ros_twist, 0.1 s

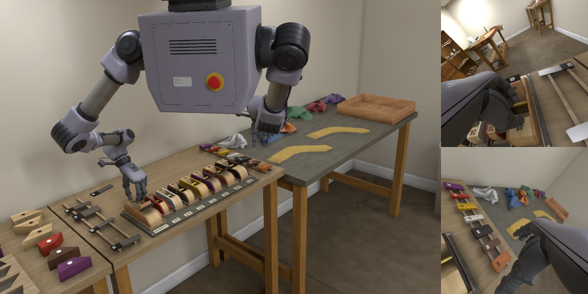R 628 -9 1017, -6 5 -100, 99 -11 -6, 96, tips 15 -12 123, 26 105 124, 5 106 125, -16 106 122, -40 102 103. L 170 398 937, -13 3 -99, 25 97 0, 25, tips 15 -27 125, 22 -67 125, 5 -67 125, -11 -40 66, -27 -38 60. Base. Camera -1018 -349 1698, 88 28 -39, 28 -96 -6

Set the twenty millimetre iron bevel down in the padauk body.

right_twist: {linear: {x: 0.000, y: 0.000, z: 0.000}, angular: {x: 0.00, y: 0.00, z: 0.00}}
right_gripper: {position: 0.096}
right_thumb: {thumb_x: 0.000, thumb_y: 0.000, thumb_z: 0.000}
right_index: {index_x: 0.000, index_y: 0.000, index_z: 0.000}
right_middle: {middle_x: 0.000, middle_y: 0.000, middle_z: 0.000}
right_ring: {ring_x: 0.000, ring_y: 0.000, ring_z: 0.000}
right_little: {little_x: 0.000, little_y: 0.000, little_z: 0.000}
left_twist: {linear: {x: -0.165, y: 0.131, z: -0.010}, angular: {x: -0.08, y: -0.26, z: -0.65}}
left_gripper: {position: 0.026}
left_thumb: {thumb_x: 0.000, thumb_y: 0.000, thumb_z: 0.000}
left_index: {index_x: 0.000, index_y: 0.000, index_z: 0.000}
left_middle: {middle_x: 0.000, middle_y: 0.000, middle_z: 0.000}
left_ring: {ring_x: 0.000, ring_y: 0.000, ring_z: 0.000}
left_little: {little_x: 0.000, little_y: 0.000, little_z: 0.000}
cmd_vel: {linear: {x: 0.000, y: 0.000}, angular: {z: 0.00}}
